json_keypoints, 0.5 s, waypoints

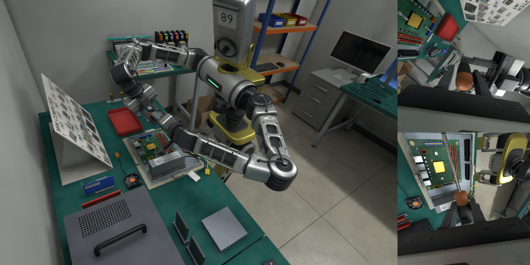R 393 14 232, -47 18 -86, -88 -19 44, 30. L 390 44 239, 8 -96 -25, 46 -19 87, 43. Base. Camera 677 675 777, -47 -60 -64, -84 52 13
{"right": {"points": [449.6, -7.9, 335.9, 415.3, 18.8, 221.2, 371.3, 9.4, 243.2]}, "left": {"points": [379.9, 159.8, 269.7, 404.7, 38.2, 266.7, 375.4, 50.0, 211.8]}, "base": [0.0, 0.0, 0.000]}

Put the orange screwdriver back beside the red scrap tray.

{"right": {"points": [454.2, -21.5, 330.1, 417.6, 3.3, 216.8, 382.0, -4.1, 233.8]}, "left": {"points": [378.7, 173.5, 273.7, 405.2, 51.3, 273.8, 372.6, 64.5, 212.7]}}
